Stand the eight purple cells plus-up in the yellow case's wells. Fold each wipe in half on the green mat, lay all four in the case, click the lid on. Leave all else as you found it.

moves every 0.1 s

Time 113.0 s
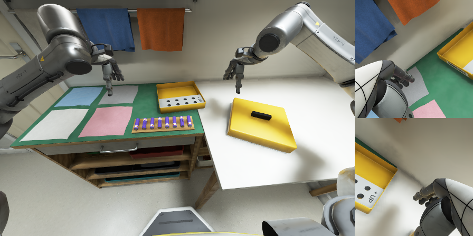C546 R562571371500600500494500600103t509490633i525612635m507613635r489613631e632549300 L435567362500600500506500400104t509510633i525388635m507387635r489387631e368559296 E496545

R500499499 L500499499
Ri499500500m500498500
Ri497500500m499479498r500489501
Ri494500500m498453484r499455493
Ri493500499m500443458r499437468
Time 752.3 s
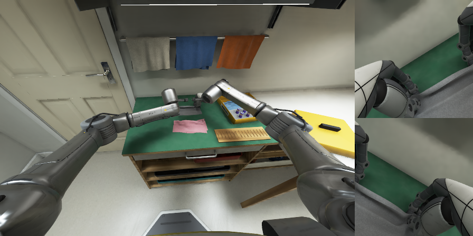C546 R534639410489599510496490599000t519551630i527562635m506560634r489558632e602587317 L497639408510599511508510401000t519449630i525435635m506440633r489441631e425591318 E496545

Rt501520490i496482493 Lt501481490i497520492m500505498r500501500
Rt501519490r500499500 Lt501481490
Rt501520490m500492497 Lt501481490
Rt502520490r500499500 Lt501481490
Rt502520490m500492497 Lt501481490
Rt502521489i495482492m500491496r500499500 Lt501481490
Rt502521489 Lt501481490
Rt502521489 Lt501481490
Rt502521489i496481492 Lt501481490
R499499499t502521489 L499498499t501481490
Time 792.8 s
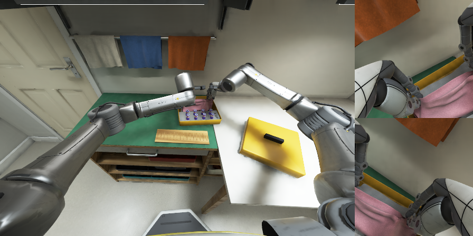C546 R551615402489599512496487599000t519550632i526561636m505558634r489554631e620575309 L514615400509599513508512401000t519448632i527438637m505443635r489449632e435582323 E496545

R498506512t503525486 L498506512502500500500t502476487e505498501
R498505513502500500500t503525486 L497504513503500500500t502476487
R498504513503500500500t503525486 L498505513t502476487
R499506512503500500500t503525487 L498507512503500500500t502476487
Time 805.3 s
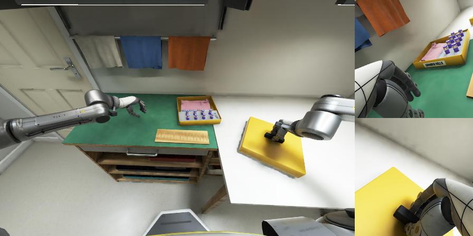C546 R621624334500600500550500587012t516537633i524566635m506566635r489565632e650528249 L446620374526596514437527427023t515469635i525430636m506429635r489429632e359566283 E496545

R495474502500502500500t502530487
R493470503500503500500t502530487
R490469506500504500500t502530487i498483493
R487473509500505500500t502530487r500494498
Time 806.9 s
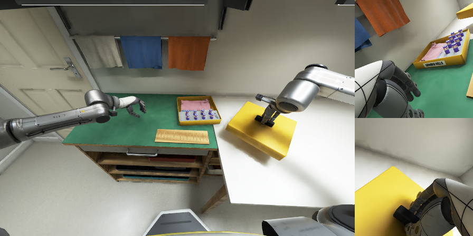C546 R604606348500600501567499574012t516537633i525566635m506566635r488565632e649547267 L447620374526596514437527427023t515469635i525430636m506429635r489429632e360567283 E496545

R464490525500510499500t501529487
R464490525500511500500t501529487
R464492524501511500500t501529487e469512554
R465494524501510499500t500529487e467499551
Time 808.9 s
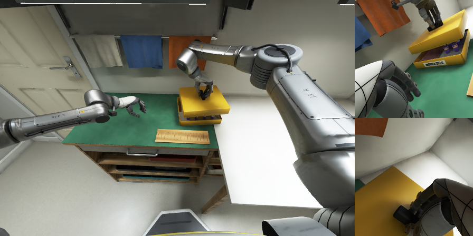C546 R537604398503600500599497513012t516537633i525565635m506565635r489565631e570538334 L447620373526596514437528427023t515469635i525430636m506429635r489429632e360566282 E496545

R492509505501502501500t499529488
R495511503t499529487
R497512501t499529488
R499511500t499529488
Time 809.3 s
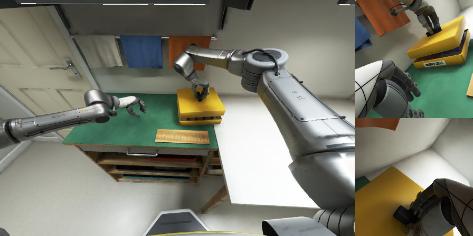C546 R534609400502600500599498511012t516537633i525565635m506565635r489565631e565541335 L447620373526596514437528427023t515469635i525430636m506429635r489429632e360566282 E496545

R501510499t499529488
R501505499t499529487
Rt499529487
Rt499529487
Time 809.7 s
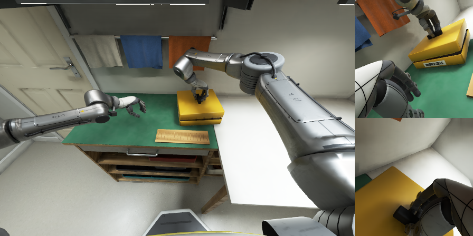C546 R533613401502600500599498511012t516537634i525565635m506565635r489565631e564543335 L447620373526596514437528427023t515469635i525430636m506429635r489429632e360566282 E496545

R501498498t498529488
Rt498529488
R502499498t498529488
R502500498501501501500t498529487
R502500498t498529487
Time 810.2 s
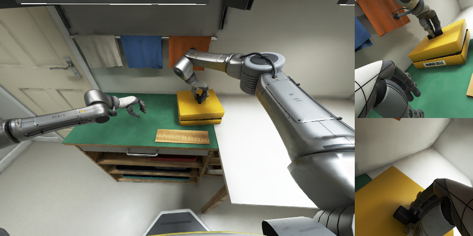C546 R534613400502600501599498510012t516537634i525565635m506565635r489565631e565543335 L447620373526596514437528427023t515469635i525430636m506429635r489429632e360566282 E496545

R502500498501501501500t498529487
Rt498529488i498483493
R501499498t498529488
Rt498529488
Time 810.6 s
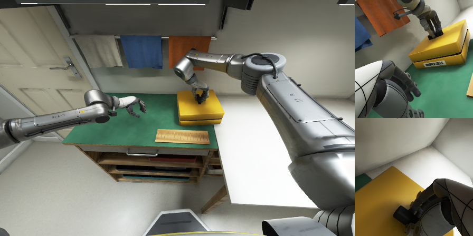C546 R534614400501600502600499509012t516537634i525565635m506565635r489565631e565544335 L447620373526596514437528427023t515469635i525430636m506429635r489429632e360566282 E496545

Rt498529487m500493497
Rt498529487
Rt498529487
R502498498t498529487
R503498498t498529488
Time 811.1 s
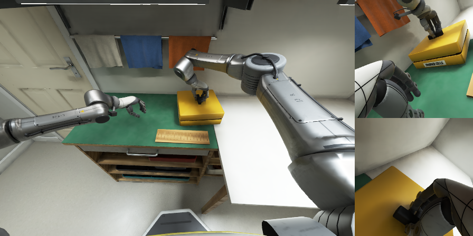C546 R534614400501600502600499510012t516537633i525565635m506565635r489565631e566544335 L447620373526596514437528427023t515469635i525430636m506429635r489429632e360566282 E496545

Rt498529488
Rt498529488
Rt498529488
Rt498529487m500493497
R500498499500501501500t498529487
Rt498529487
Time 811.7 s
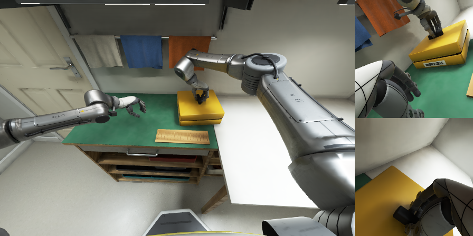C546 R534614400500600502600500509012t516537633i525565635m507565635r489565631e566544335 L447620373526596514437528427023t515469635i525430636m506429635r489429632e360566282 E496545

R500499499500501501500t498529487
Rt498529488
Rt498529488
Rt497529488
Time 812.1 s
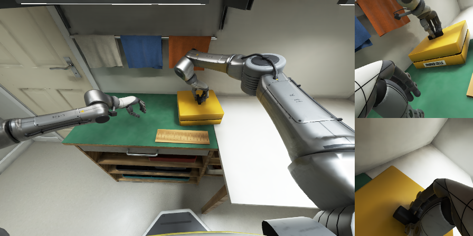C546 R534614400500600502600500508012t516537634i525565635m507565635r489565631e566544335 L447620373526596514437528427023t515469635i525430636m506429635r489429632e360566282 E496545

Rt497529488
Rt497529487
Rt497529487
R501499499t497529487
R501500498t497529488
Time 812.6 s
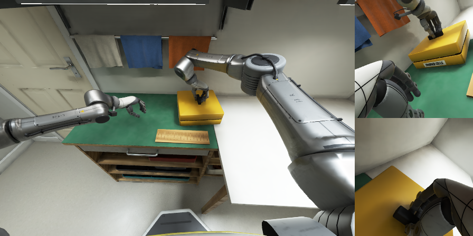C546 R534614400500600502600500508012t516537633i525565635m507565635r489565631e566544335 L447620373526596514437528427023t515469635i525430636m506429635r489429632e360566282 E496545

R501500498t497529488
R501500499t497529488
R501500499t497529488
R501501498t497529488
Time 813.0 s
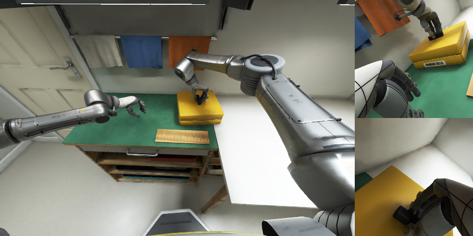C546 R534615400500600502600500508012t516537634i525565635m507565635r489565631e565545335 L447620373526596514437528427023t515469635i525430636m506429635r489429632e360566282 E496545

R501500498t497529488
R501500498t497529488
R501500499t497529487
R501501499t497529488
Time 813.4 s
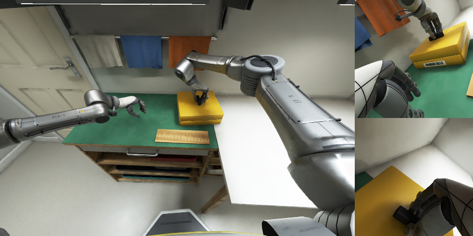C546 R534616400500600502600500508012t516537634i525565635m507565635r489565631e565545335 L447620373526596514437528427023t515469635i525430636m506429635r489429632e360566282 E496545

R500501498t497529488
R501502498t497529488
Rt497529488
Rt497529488
Rt497529488
Rt497529488
Rt497529488
R500503498t497529488
R500505498t497529488
R501506498t497529488
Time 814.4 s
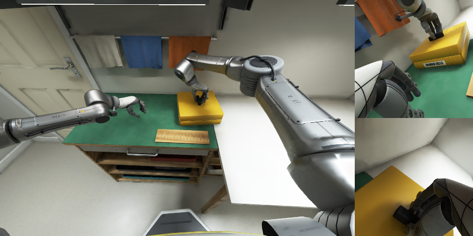C546 R534616401500600502600500508012t516537633i525565635m507565635r489565631e565545336 L447620374526596514437528427023t515469635i525430636m506429635r489429632e360566283 E496545

R501507499t497529488
R501509499t497529488
R501510498t497529488
Rt503531487m499492497r500497499
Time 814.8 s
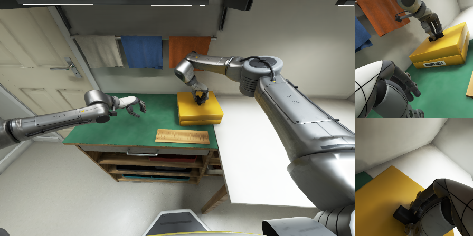C546 R534617401500600502600500508012t516537633i525565635m507565634r489565631e565546336 L447620374526596514437528427023t515469635i525430636m506429635r489429632e360566283 E496545

Rt503531487
R500509498t503531487
Rt503531487
Rt503531487
Rt503531487
Rt503531487
R501508498t503531487
R501506498t503530487
R501503498t503530487
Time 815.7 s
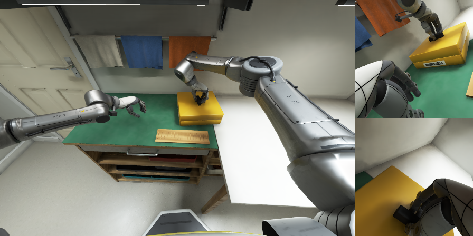C546 R534617401500600502600500508012t516537633i525565635m506566635r489565631e565546336 L447620374526596514437528427023t515469635i525430636m506429635r489429632e360566283 E496545

R501501498t503531487
R501499498t503531487
R501498498t503531487
R501497498t503531486
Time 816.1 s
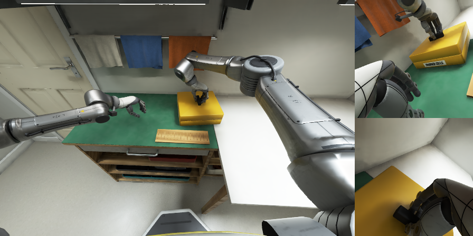C546 R534616400500600502600500508012t516537634i525565635m506566635r489566631e565545335 L447620373526596514437528427023t515469635i525430636m506429635r489429632e360566282 E496545

R501496498t503531486
R501495498t503531486
Rt503531486m500491496
R501495498t503531486
Rt503531486
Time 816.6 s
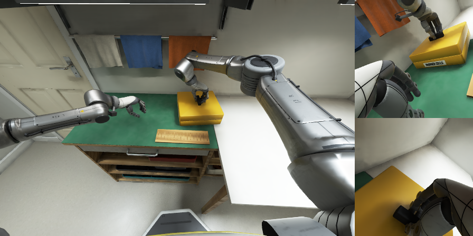C546 R534616400500600501600500508012t516537634i525565635m507566635r489566631e566545335 L447620373526596514437528427023t515469635i525430636m506429635r489429632e360566282 E496545

Rt503531486
Rt503531486
Rt503531486
Rt503531486
R501497499t504531486
R501498499t504531486
R501498498t504531486
R501499498t502516494i499491497m500495498r500498499
Rt500499500i500499500m500499500r500499500
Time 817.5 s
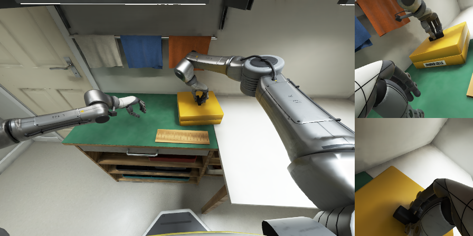C546 R534616400500600502600500508013t516537634i525566635m507566635r489566631e565545335 L447620373526596514437528427023t515469635i525430636m506429635r489429632e360566282 E496545

Ri500501500m500501500r500501500
Rr500501500
Rt500500499i500501500m500501500r500502500
Ri500501500m500501500
Rt499496500i500505500m500505500r500505500
Rt498490501i500509500m500508500r500508500
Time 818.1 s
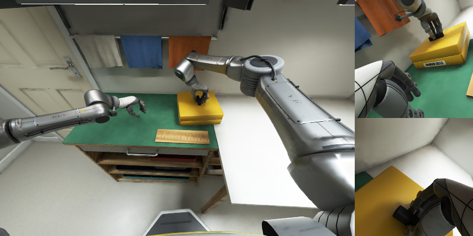C546 R534616400500600502600500508019t516534633i525569635m507569635r489569631e565545335 L447620373526596514437528427023t515469635i525430636m506429635r489429632e360566282 E496545

Rt498488501i500511500m500510500r500510500
Rr500508500
Ri500503500
hold
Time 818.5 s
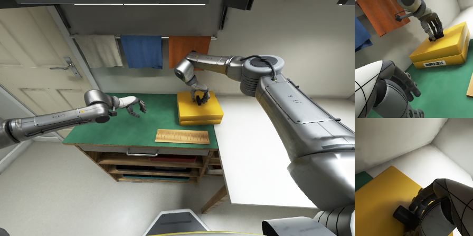C546 R534616400500600502600500508041t514522634i525580635m507579635r489580631e565545335 L447620373526596514437528427023t515469635i525430636m506429635r489429632e360566282 E496545

hold
hold
R501496499t500499500m500501500
R501491499
R501484498t500498500i500502500m499502500r500502500
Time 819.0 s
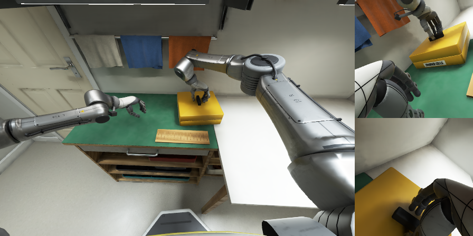C546 R534614400500600502600500508042t514521634i525580635m507580635r489580631e565544335 L447620373526596514437528427023t515469635i525430636m506429635r489429632e360566282 E496545

R501479498
R502476497t500498500i499503500m500502500r500503500
R505476495500499500500m500502500
R513479489500496500500t500498500i500502500m500502500r500502500
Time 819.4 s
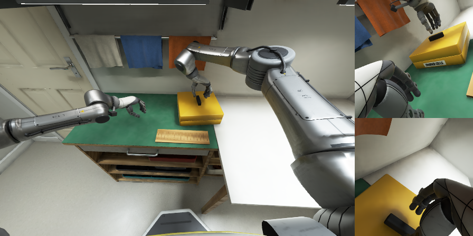C546 R535605399500600502600500509047t513519634i524583635m506583635r489583631e568539335 L447620373526596514437528427023t515469635i525430636m506429635r489429632e360566282 E496545

R523483481500493500500e533479492
R532488473499491500500t500498500i500502500m500502500r500502500e543478488
R535492470499490500500t500498500
R535494470499489500500t500498500i500502500m500502500r500502500
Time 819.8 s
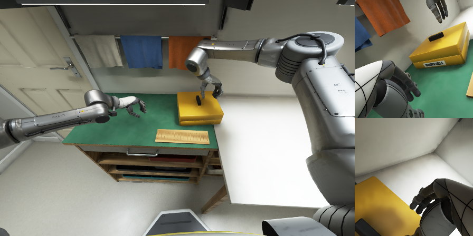C546 R547600389500600502597500523051t513517634i525585635m506585635r489585631e585530330 L447620373526596514437528427023t515469635i525430636m506429635r489429632e360566282 E496545

R534494470498489500500t500498500
R534494470498490500500t500498500i500502500m500502500r500502500
R534494470499490500500
R534495470499490500500t500498500i500502500m500502500r500502500
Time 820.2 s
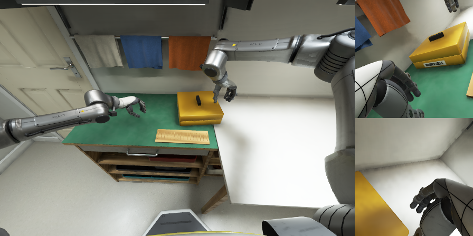C546 R561598377500600502593500537055t513515634i525587635m506587635r489587631e604525320 L447620373526596514437528427023t515469635i525430636m506429635r489429632e360566282 E496545

R533495471499490500500
R530495474498491499500t500498500
R525495477498492499500m500501500
R520496482499494500500i500501500r500501500
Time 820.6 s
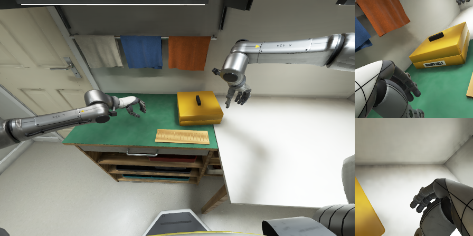C546 R572596367500600500587500549058t512513634i525588635m506588635r489588631e618522309 L447620374526596514437528427023t515469635i525430636m506429635r489429632e360566283 E496545

R515497487500496500500
R509498491500497500500
hold
hold
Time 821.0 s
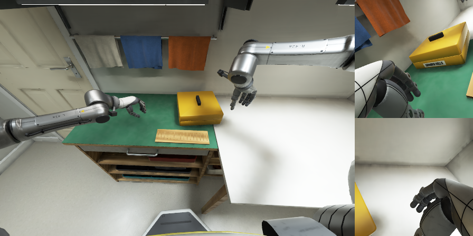C546 R575596364500600501585500552059t512513634i525589635m506588635r489589631e623522304 L447620374526596514437528427023t515469635i525430636m506429635r489429632e360566283 E496545

R500499499
hold
hold
R500499499
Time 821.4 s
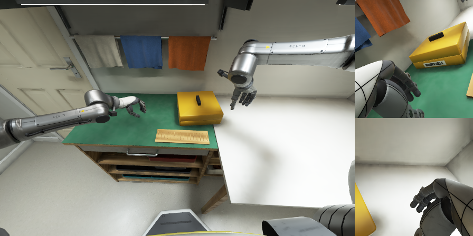C546 R575596364500600500585500552059t512513634i525589635m506588635r489589631e623522304 L447620374526596514437528427023t515469635i525430636m506429635r489429632e360566283 E496545

hold
hold
hold
hold
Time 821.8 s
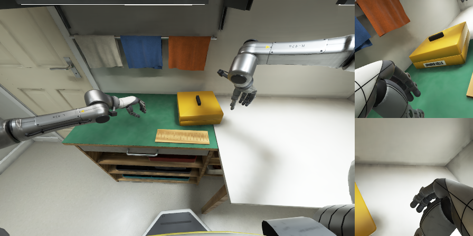C546 R575596364500600500585500552059t512513634i525589635m506588635r489589631e623522304 L447620374526596514437528427023t515469635i525430636m506429635r489429632e360566283 E496545

done
